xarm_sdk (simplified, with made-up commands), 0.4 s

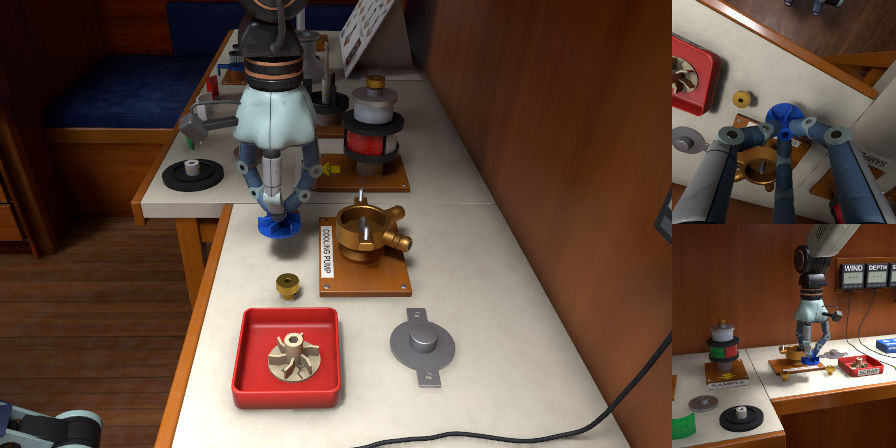R 488 -16 85, -1 0 -100, 25 97 0, 11, tips 0 -12 146, 13 8 146, -11 7 146. Camera 436 -530 410, 19 80 -56, 98 -22 2
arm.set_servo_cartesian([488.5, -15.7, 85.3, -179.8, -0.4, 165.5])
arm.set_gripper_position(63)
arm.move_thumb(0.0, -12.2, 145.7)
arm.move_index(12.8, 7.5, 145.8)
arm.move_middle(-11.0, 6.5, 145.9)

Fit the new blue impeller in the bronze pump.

arm.set_servo_cartesian([569.9, -25.4, 119.6, -179.8, -0.4, 168.2])
arm.set_gripper_position(0)
arm.move_thumb(0.0, -1.1, 139.6)
arm.move_index(-1.4, -0.8, 137.3)
arm.move_middle(4.2, -2.0, 136.6)
